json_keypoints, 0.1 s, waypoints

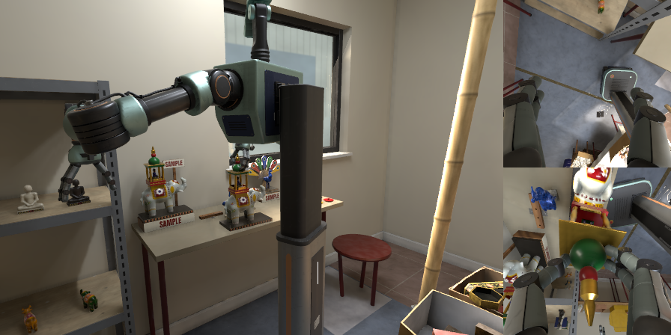R 372 -263 310, 4 32 -94, -99 14 0, 47, tips 0 -32 145, 12 33 147, -12 32 147. L 406 448 339, 1 -1 -100, 0 -100 1, 126, tips 0 75 145, 12 -74 147, -12 -74 147. Base. Camera -501 842 550, 57 -80 -17, -82 -58 -2
{"right": {"points": [366.9, -302.1, 423.9, 405.5, -267.8, 310.4, 339.0, -258.5, 310.5], "thumb": [0.0, -31.9, 145.2], "index": [11.5, 32.7, 146.6], "middle": [-11.5, 32.0, 146.7]}, "left": {"points": [405.0, 448.8, 458.7, 406.1, 375.2, 339.1, 405.8, 521.3, 338.4], "thumb": [0.0, 75.1, 145.5], "index": [11.5, -74.1, 146.5], "middle": [-11.5, -74.1, 146.5]}, "base": [0.0, 0.0, 0.000]}

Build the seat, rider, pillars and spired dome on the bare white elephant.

{"right": {"points": [366.0, -302.6, 419.7, 397.9, -266.5, 306.8, 346.1, -259.3, 306.5], "thumb": [0.0, -17.4, 141.9], "index": [11.5, 20.2, 144.3], "middle": [-11.5, 19.6, 144.4]}, "left": {"points": [406.5, 447.9, 458.8, 406.1, 375.0, 338.7, 406.0, 521.1, 338.9]}}
